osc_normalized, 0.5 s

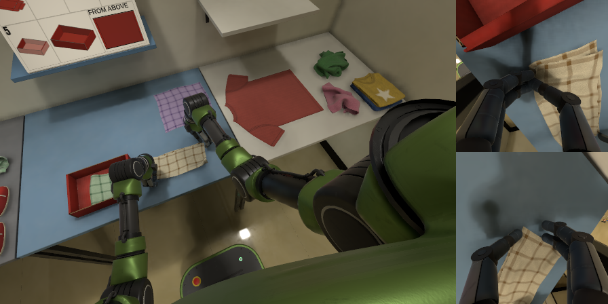R 621 -145 25, -28 -16 -95, -83 -46 33, 31, tips 0 -24 146, 12 24 147, -12 23 147. L 536 103 20, 0 0 -100, 88 -48 0, 0, tips 0 3 141, 12 -5 144, -12 -5 144. Base. Camera 95 -27 842, 46 -21 -86, -41 -91 0

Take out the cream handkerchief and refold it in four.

[0.000, 0.000, 0.000, 0.000, 0.000, 0.000, 0.49, 0.000, 0.000, 0.000, 0.000, 0.000, 0.000, 0.000, 0.000, 0.000, -0.032, 0.020, 0.037, 0.000, 0.000, 0.000, 0.50, 0.000, 0.196, 0.063, 0.000, -0.170, 0.048, 0.000, -0.171, 0.048, 0.000, 0.000, 0.000]
